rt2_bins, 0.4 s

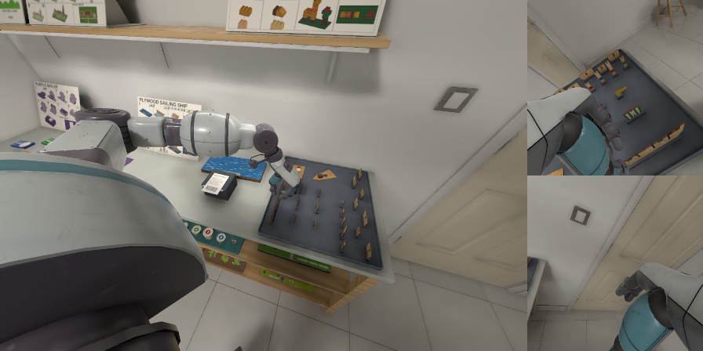R 648 -246 496, 0 0 -100, 100 0 0, 119, tips 21 -14 152, 30 130 154, 6 130 155. L 539 351 88, -8 13 -99, -48 86 15, 12, tips 21 -28 153, 30 -60 149, 7 -61 148. Base. Head 48 44. Camera 174 60 641, 49 53 -69, 74 -68 0

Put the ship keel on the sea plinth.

0 128 128 128 128 128 128 0 128 128 128 128 128 128 128 128 128 132 131 109 129 127 128 228 128 128 128 128 128 128 128 128 128 128 128 128 128 128
